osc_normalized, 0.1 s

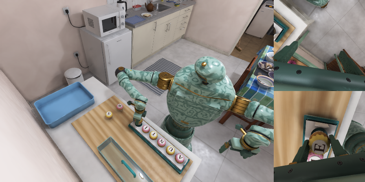R 342 -317 902, 0 0 -100, -100 -6 0, 52. L 381 243 1023, 0 0 -100, -21 98 0, 110. Base. Camera 860 -144 1770, -64 -25 -72, -41 91 5

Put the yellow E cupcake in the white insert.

[0.001, 0.008, -0.028, 0.000, 0.000, 0.000, 0.07, 0.000, 0.000, 0.000, 0.000, 0.000, 0.000, -1.00, 0.000, 0.000, 0.000]
